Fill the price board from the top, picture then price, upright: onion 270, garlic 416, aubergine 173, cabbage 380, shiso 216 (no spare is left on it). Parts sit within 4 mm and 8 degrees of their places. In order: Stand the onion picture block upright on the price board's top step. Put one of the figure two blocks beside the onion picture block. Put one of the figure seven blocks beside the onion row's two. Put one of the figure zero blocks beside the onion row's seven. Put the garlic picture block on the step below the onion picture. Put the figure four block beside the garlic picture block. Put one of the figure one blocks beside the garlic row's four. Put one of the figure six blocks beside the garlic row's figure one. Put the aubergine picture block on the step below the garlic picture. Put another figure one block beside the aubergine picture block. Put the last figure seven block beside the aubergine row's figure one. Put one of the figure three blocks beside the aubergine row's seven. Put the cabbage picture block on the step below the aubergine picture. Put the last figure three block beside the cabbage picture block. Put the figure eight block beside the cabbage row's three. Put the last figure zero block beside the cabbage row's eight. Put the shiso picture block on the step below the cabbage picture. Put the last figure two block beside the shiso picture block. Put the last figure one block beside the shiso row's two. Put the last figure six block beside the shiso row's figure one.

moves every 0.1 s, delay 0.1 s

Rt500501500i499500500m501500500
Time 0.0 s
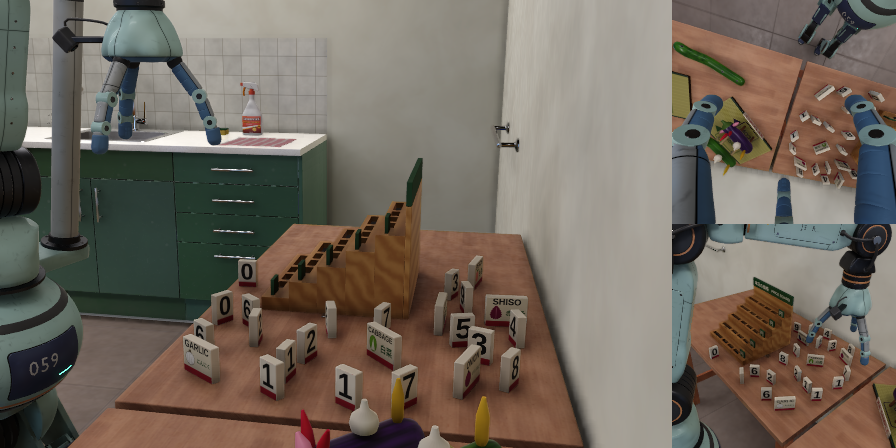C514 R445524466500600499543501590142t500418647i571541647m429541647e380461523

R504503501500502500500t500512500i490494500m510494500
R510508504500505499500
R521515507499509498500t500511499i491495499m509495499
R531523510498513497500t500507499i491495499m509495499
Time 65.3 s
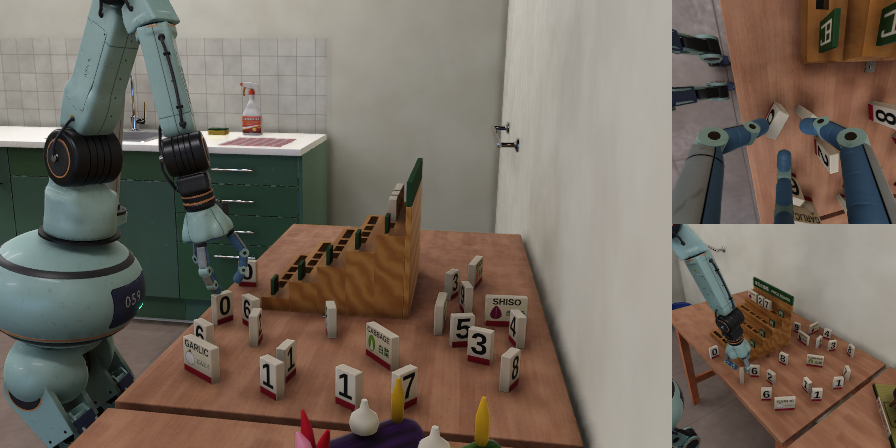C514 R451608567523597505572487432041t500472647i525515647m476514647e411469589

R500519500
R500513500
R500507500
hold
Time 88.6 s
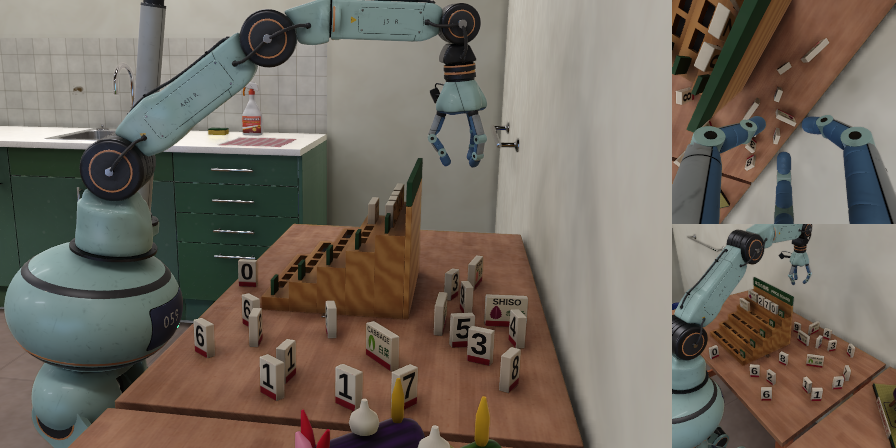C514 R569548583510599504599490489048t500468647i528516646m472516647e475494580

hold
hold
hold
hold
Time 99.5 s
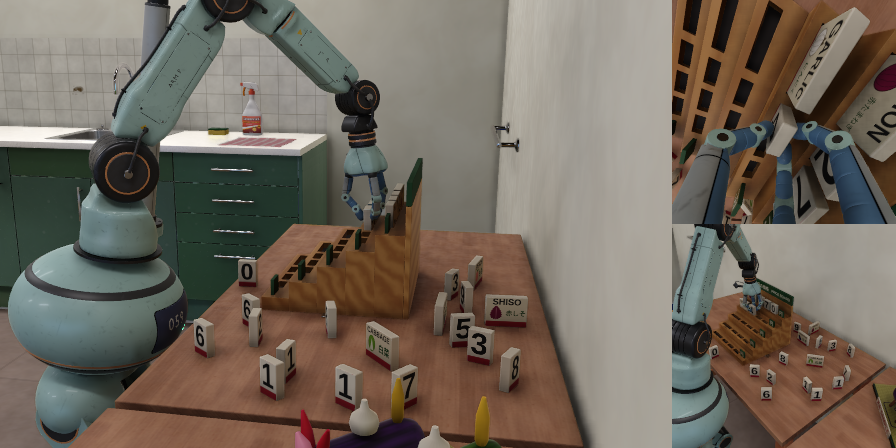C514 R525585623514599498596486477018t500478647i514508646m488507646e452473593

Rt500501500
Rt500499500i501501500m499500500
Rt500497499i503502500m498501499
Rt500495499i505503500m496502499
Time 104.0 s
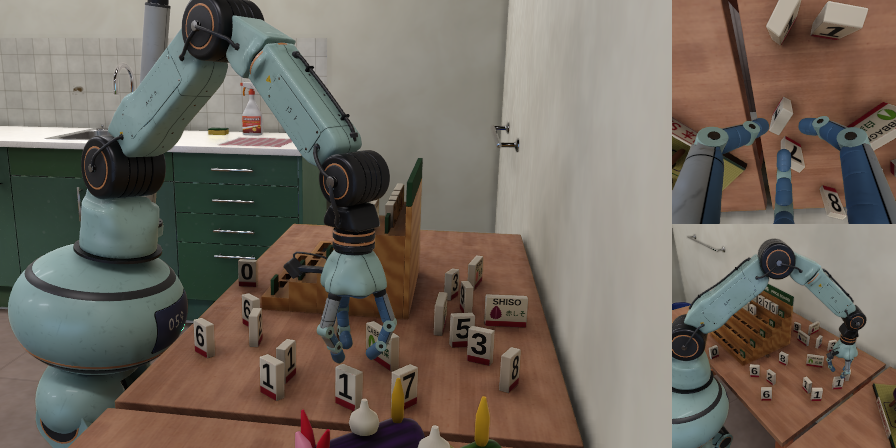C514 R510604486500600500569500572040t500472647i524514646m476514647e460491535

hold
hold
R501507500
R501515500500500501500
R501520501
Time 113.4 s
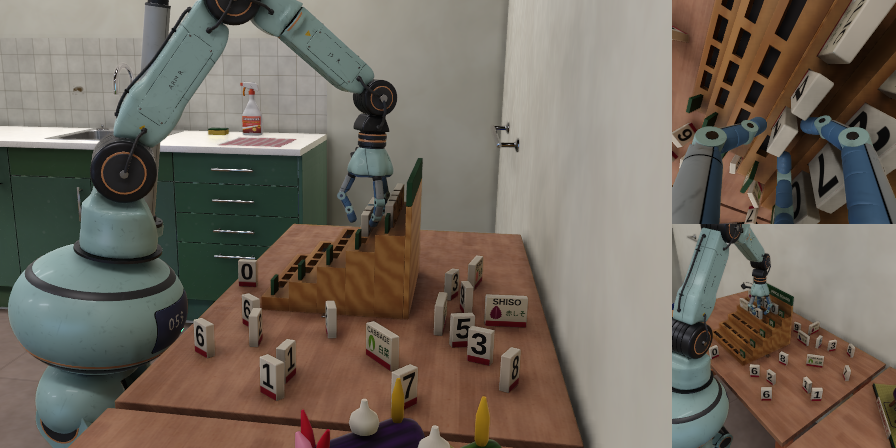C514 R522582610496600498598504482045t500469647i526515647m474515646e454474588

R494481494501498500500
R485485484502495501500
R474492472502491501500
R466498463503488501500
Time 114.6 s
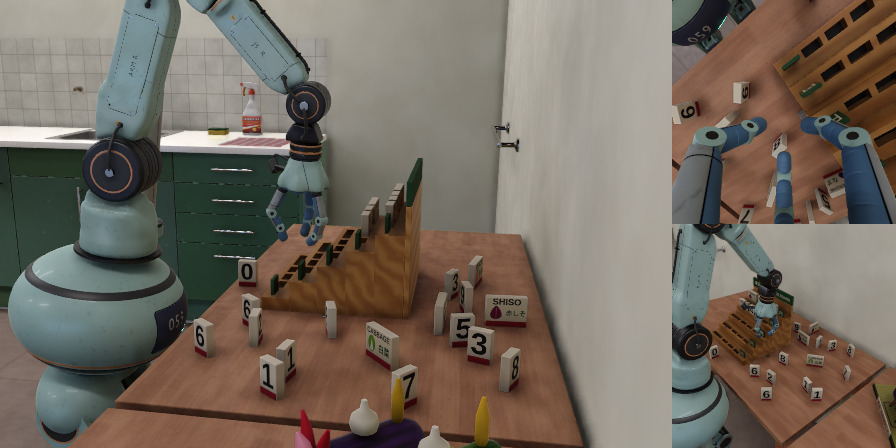C514 R484586569492599508595506529045t500469647i526515647m474515646e428462574

R466516461503487501500
R466517461502487501500
R465518461502487501500
R465518461502487500500
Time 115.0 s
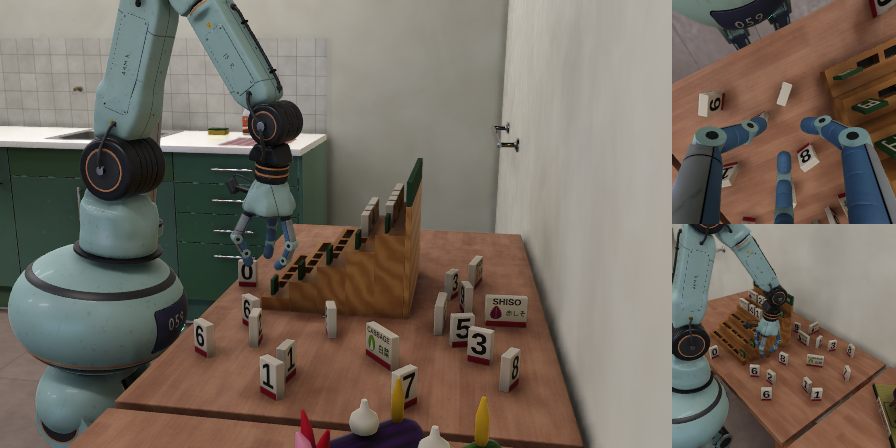C514 R468593552490599511588504548045t500469647i526515647m474515646e428463571

R466519462503487500500
R468519464503488501500
R470517467502489501500
R476514473501491500500
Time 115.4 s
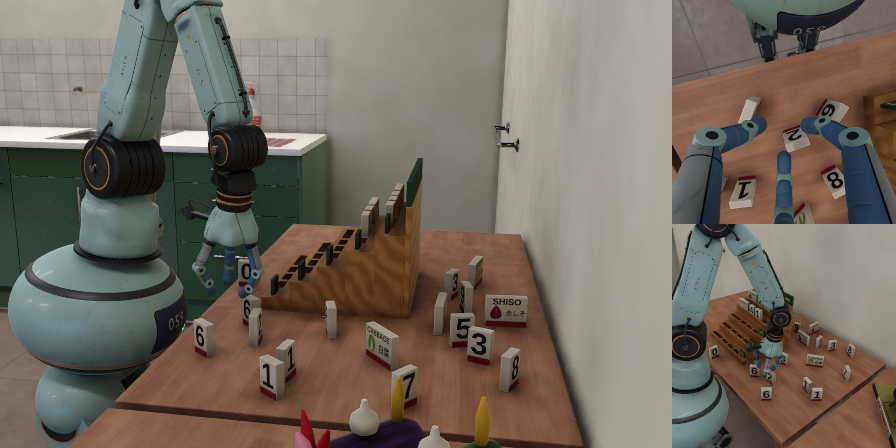C514 R453601536488598515577500564045t500469647i526515647m474515646e432465562

R483510481500494500500
R490506489500496500500
R496502495
hold
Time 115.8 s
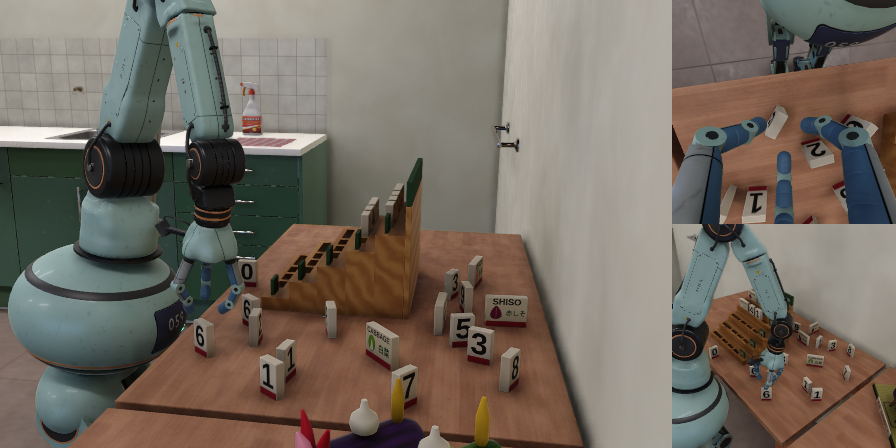C514 R449603532487598515574499567045t500469647i526515647m474515646e433466558

hold
hold
hold
R501508500499501501500
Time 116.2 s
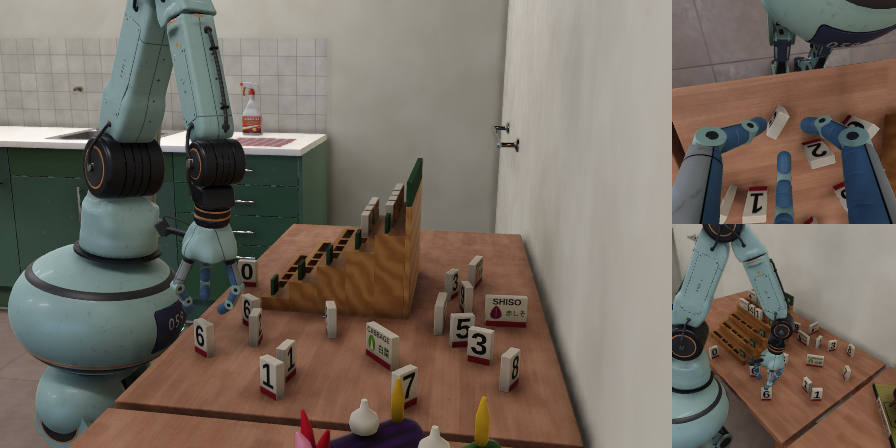C514 R449604532487598514574500567045t500469647i526515647m474515646e433466558

R502516499
R502521499
R501522499
R500519500499500500500
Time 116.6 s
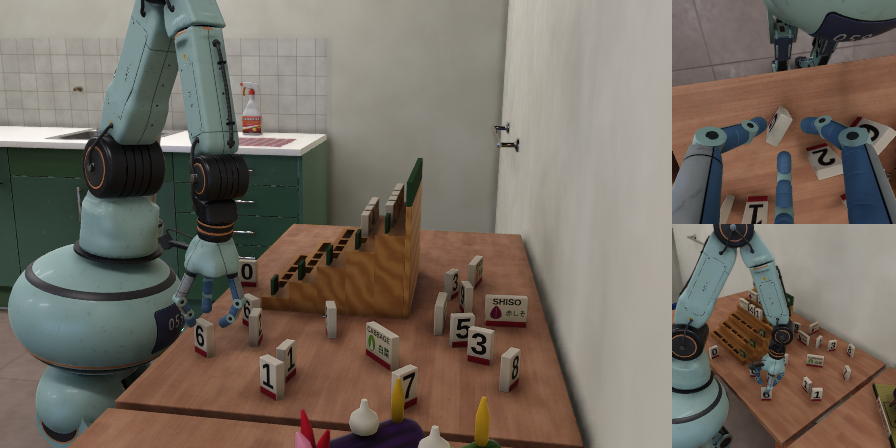C514 R450612531486598514575501567045t500469647i526515647m474515646e439470551

R499513500
R499507501
hold
hold
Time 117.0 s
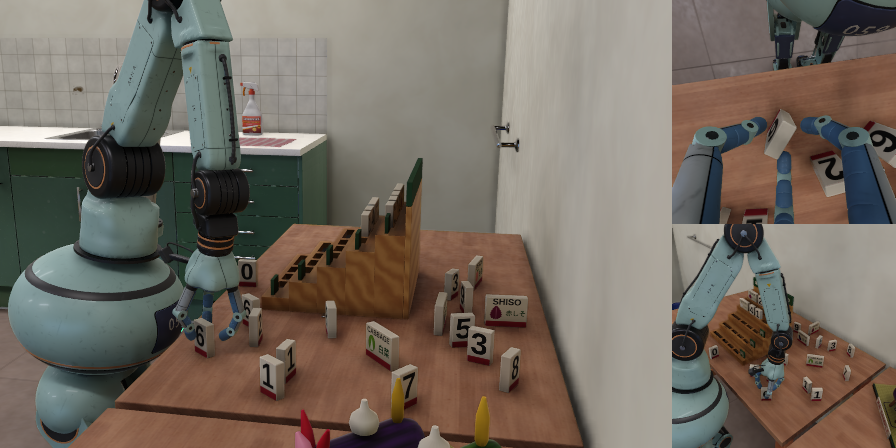C514 R449615532486598513575502567045t500469647i526515647m474515646e442473549

hold
Rt500510500i492495501m507496502
hold
Ri491495500m508495501
Ri492495499m509494499
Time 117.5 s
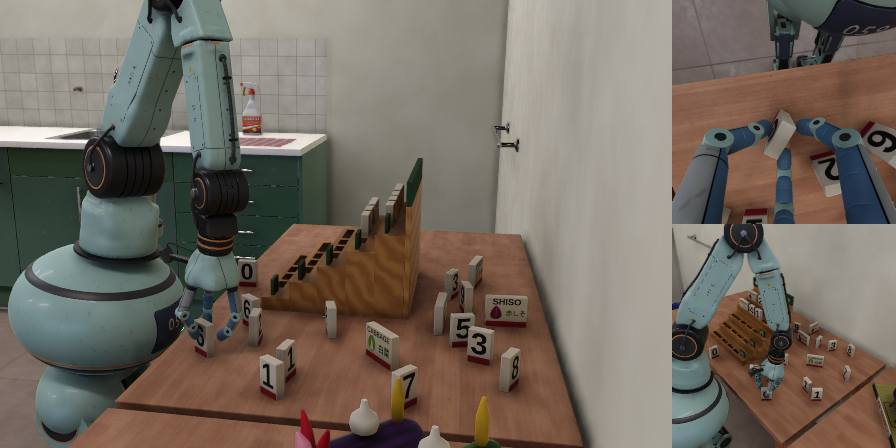C514 R449615532486598513575502567029t500478647i519511648m480512648e442472549

Ri494497499
Rt500501499i495497499m505497499
Ri494497498m505497498
Rt500502498i493496497m506497497
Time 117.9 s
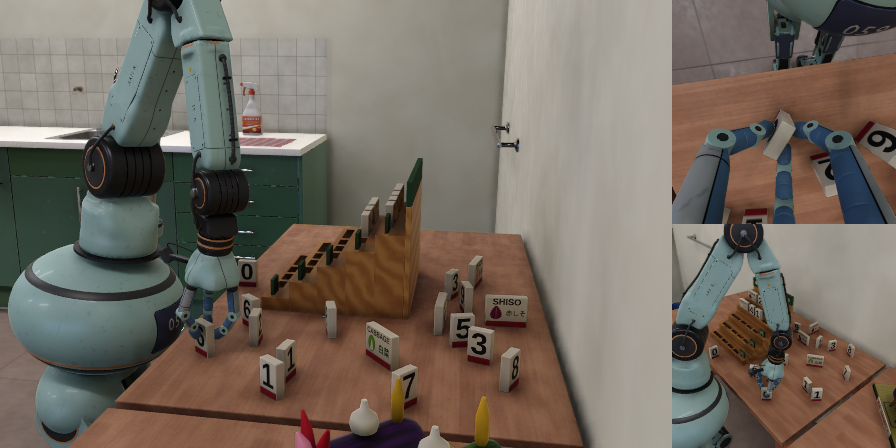C514 R449615532486598513575502567020t500478647i514508647m486508647e442472549

Rt500504498i492495497m507496497
Rt500505498i493495497m506497497
Rt500506498m504497498
Rt500507499i496495498m502499500
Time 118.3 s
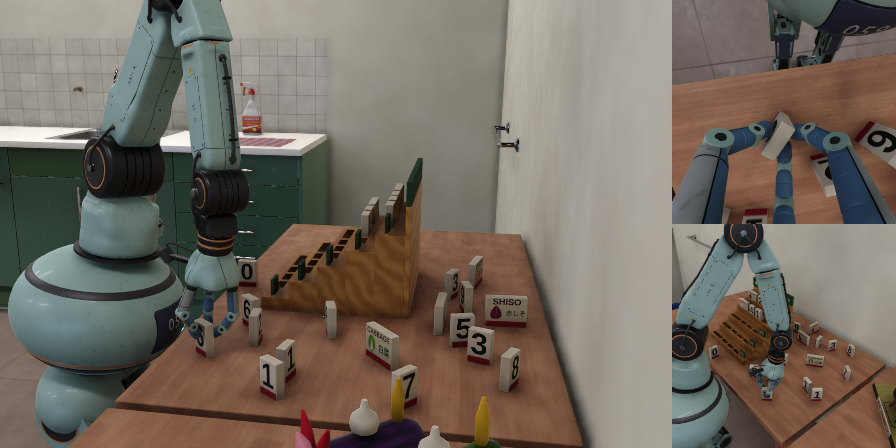C514 R449615532486598513575502567017t500478646i512508647m489507646e442472549

R500499500
R500492500
R501483501500501500500
R506475506500503500500
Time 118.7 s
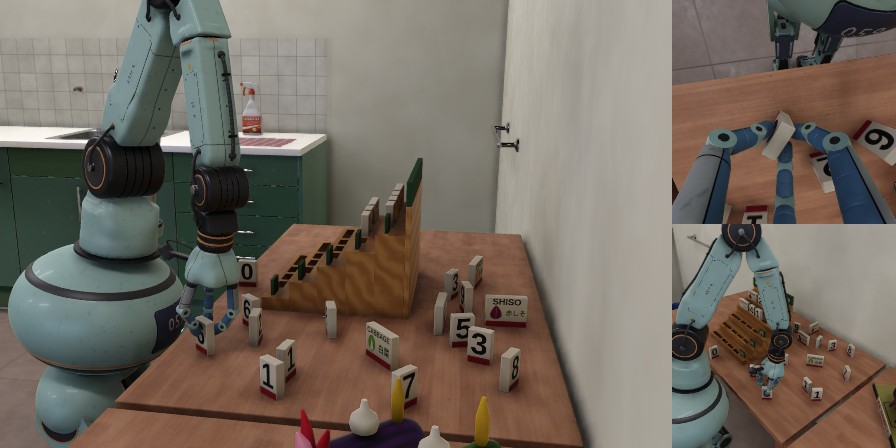C514 R450612532486598513575502566017t500479647i512508647m489508647e439470552

R512471513501505499500
R520470523501508498500
R527470531501510498500
R531472534502511498500
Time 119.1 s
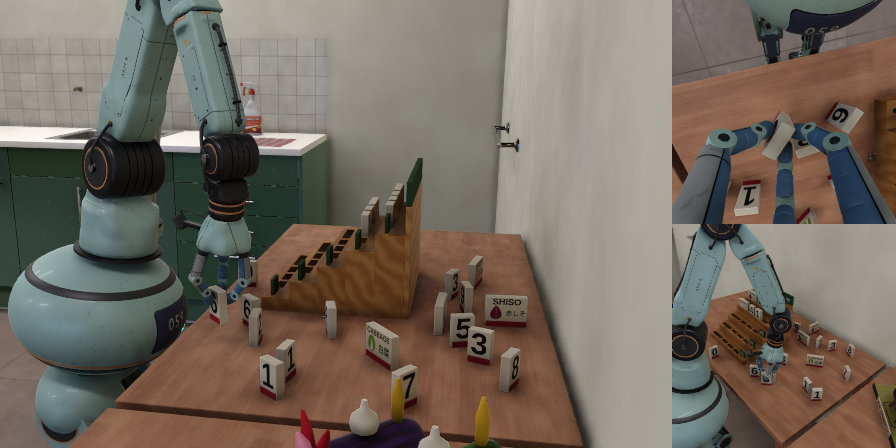C514 R458599541490598514582500558017t500479647i512508647m489508647e431464565

R532473534503512497500
R533475535503512497500
R534478536503512498500
R536479537503512498500
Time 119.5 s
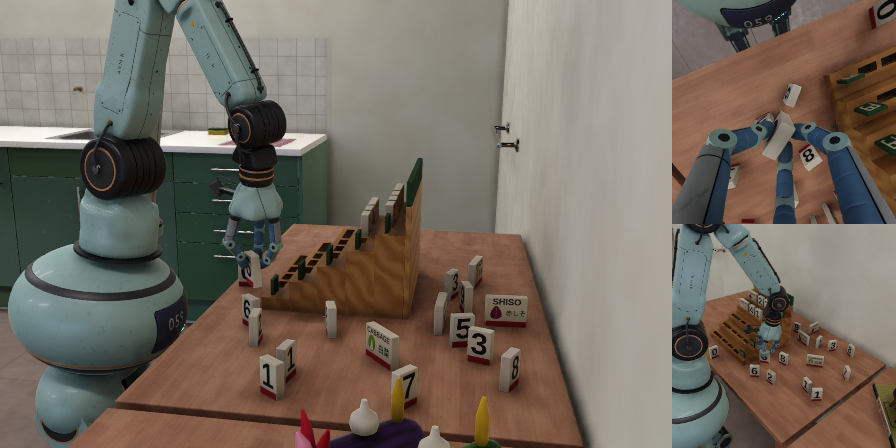C514 R474587558497598519591495541017t500479647i512508647m489508647e424461572

R536479536503512498500
R536480536503513497500
R536481536503513497500
R537482536503512498500
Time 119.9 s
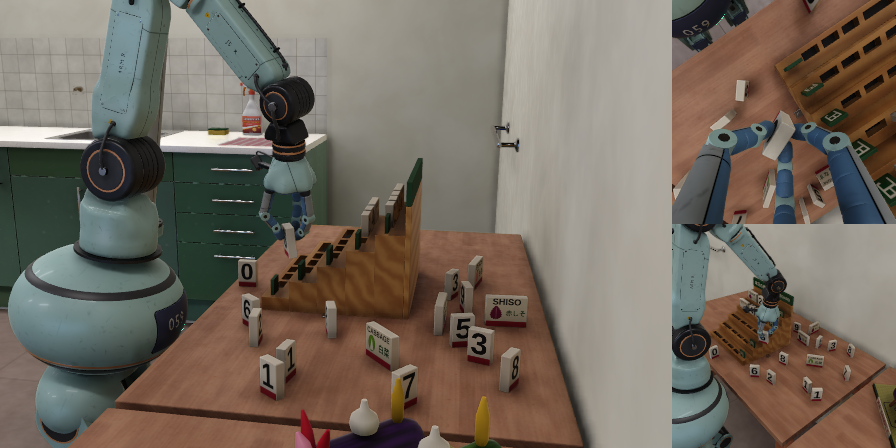C514 R488579572503598521596492525017t500479647i512508647m489508647e422461575

R538483537504512498500
R538484537504513498500
R537484537504513498500
R537488534504512498500
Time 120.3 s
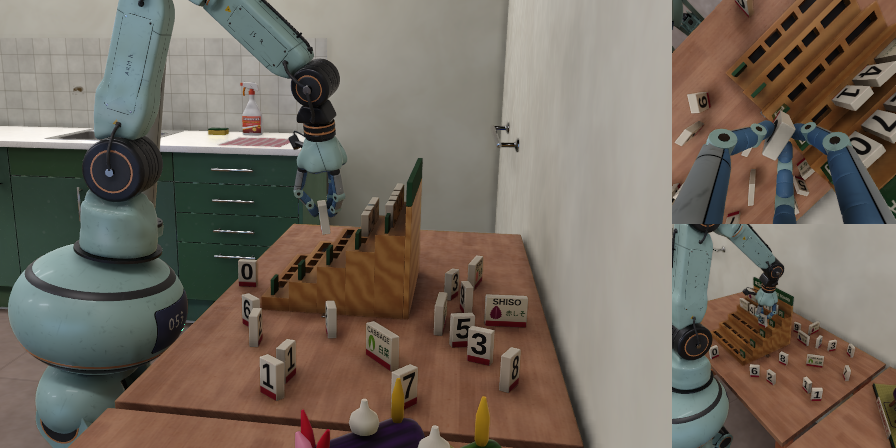C514 R504571588509597524599489507017t500479647i512508647m489508647e427462576

R536494529504512498500
R532506519504512499500
R526516509503510499500
R516520503502506499500
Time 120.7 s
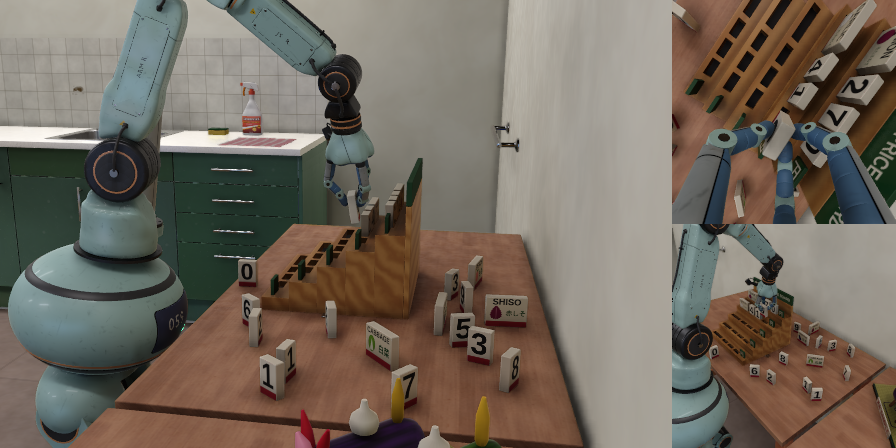C514 R518573597515595527599488490017t500479647i512508647m489508647e436465577

R506517500
R501510499
R500504500
hold
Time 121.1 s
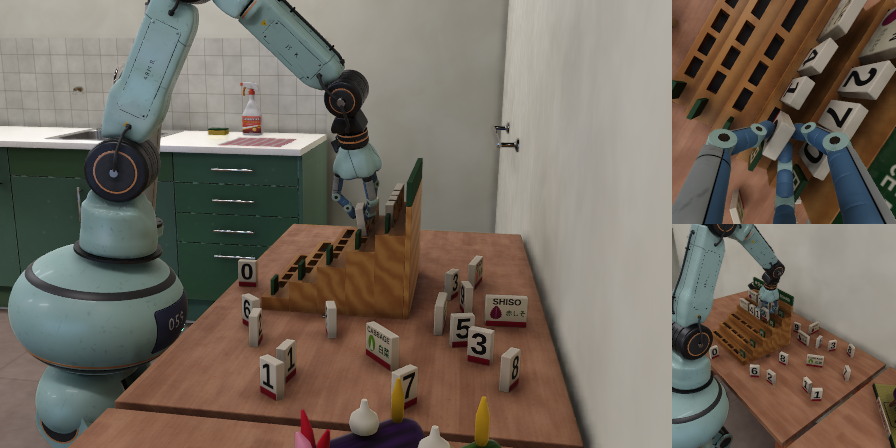C514 R519578597516595527598487488017t500479647i512508647m489508647e440466577

R500500500
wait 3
R500504501500501501500
R499508501
R498508500501501501500
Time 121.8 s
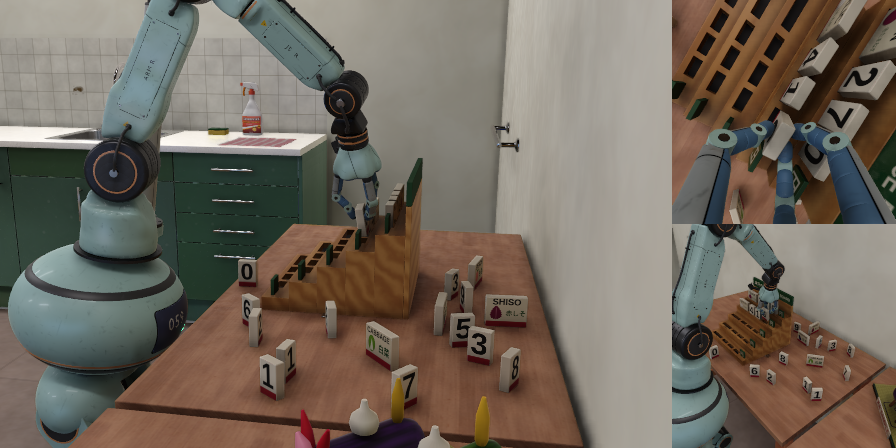C514 R519579597515595527598488487017t500479647i512508647m489508647e441467577

R497506498
R497504497
R497504498499500500500
R500505501497500503500
